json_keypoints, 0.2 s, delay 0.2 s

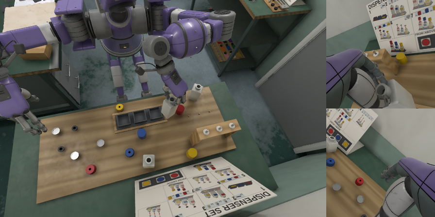R 488 -318 280, 0 0 -100, 98 18 0, 96, tips 15 -12 123, 23 106 124, 6 106 125, -10 40 66. L 503 136 216, 0 0 -100, -80 -60 0, 19, tips 16 -28 124, 24 -62 125, 6 -62 125, -10 -42 56. Base. Camera 771 -14 766, -39 17 -90, 26 96 7
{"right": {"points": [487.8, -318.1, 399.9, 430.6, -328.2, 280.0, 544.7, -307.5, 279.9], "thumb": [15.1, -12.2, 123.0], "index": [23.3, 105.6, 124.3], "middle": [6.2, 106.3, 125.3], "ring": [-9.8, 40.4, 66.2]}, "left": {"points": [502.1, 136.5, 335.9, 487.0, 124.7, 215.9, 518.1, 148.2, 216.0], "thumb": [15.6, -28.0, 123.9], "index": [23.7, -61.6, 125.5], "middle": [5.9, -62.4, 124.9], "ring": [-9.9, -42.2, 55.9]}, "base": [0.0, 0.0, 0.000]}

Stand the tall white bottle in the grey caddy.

{"right": {"points": [487.7, -318.4, 399.8, 430.5, -328.4, 279.8, 544.6, -307.7, 279.8], "thumb": [14.9, -12.0, 123.1], "index": [23.1, 105.6, 124.2], "ring": [-9.8, 39.8, 66.4]}, "left": {"points": [489.2, 112.5, 327.9, 484.1, 101.3, 207.9, 493.6, 123.8, 207.9], "thumb": [17.3, -46.6, 118.6], "index": [22.0, -51.6, 122.3], "middle": [5.7, -52.6, 121.0], "ring": [-9.8, -42.2, 55.8]}, "base": [0.2, 0.1, 0.000]}
